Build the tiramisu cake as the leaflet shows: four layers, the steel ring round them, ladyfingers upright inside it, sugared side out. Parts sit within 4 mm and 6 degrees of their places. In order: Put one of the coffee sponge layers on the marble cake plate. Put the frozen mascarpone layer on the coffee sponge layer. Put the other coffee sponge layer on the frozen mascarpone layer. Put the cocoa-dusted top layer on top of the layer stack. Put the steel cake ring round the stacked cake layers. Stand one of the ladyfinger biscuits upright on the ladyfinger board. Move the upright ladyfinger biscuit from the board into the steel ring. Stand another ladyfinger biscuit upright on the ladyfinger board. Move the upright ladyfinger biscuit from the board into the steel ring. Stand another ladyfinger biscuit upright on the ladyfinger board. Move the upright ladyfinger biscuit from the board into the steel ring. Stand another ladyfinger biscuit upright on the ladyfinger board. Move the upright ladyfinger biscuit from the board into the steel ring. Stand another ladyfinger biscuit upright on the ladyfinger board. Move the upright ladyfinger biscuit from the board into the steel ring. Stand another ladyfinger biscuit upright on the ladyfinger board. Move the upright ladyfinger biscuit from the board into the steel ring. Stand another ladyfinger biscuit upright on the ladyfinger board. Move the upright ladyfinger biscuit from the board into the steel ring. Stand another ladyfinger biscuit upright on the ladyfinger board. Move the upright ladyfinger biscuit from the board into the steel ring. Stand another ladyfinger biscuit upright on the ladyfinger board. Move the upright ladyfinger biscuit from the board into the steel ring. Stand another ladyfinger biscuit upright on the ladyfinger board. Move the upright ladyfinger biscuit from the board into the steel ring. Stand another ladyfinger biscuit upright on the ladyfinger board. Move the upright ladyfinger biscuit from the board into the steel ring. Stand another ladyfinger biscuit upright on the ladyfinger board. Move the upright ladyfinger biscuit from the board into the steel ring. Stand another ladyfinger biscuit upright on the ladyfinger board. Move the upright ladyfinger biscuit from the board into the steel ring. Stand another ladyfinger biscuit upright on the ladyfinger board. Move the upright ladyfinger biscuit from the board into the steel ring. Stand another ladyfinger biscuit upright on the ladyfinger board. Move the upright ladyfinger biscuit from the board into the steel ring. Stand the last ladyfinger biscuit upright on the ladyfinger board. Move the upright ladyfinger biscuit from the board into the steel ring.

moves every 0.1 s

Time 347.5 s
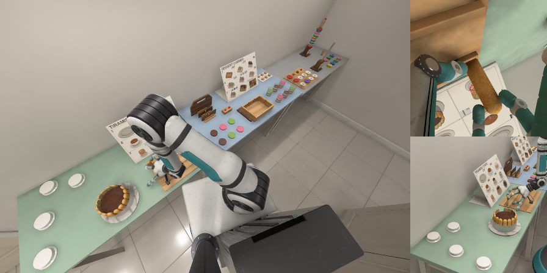C557 R417708330427560532445420524060t500462646i612464630m522531646r478531646l388463630e466568309

R503501498
hold
hold
hold
hold
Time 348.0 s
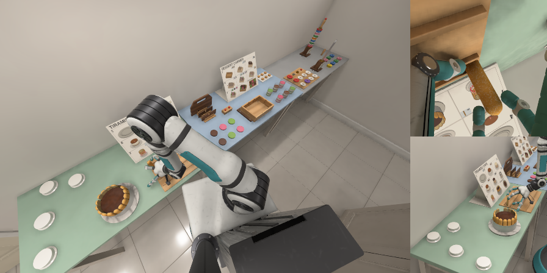C557 R417708330427560532445420523064t500460647i612463629m524533647r477533646l388463629e466569309

R500496500498500495500t500499500r499501500
R499493501496500490500
R497490502493500484500
R495489502491500480500
